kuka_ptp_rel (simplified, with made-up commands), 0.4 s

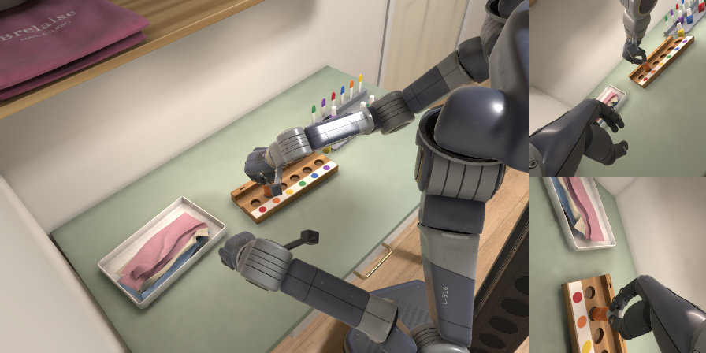R joints -17 46 -51 63 -6 -83 38, 542 63 97, 7 -38 -92, 97 25 -3, 7, tips 15 32 124, 23 51 124, 6 58 124, -10 43 56, -22 41 51. L joints 106 40 -82 108 69 -76 -39, 393 349 158, 8 -4 -100, -86 50 -9, 21, tips 15 -28 124, 23 -65 125, 6 -65 125, -10 -40 66, -21 -39 59. Torso joints 615. Base. Camera 64 702 895, 43 -57 -70, -84 -53 -8

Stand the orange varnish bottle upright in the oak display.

R: PTP_REL {A1 1.02, A2 -0.75, A3 0.61, A4 0.88, A5 0.90, A6 1.07, A7 -0.30}
R: GRIP(0.0)
L: GRIP(21.5)
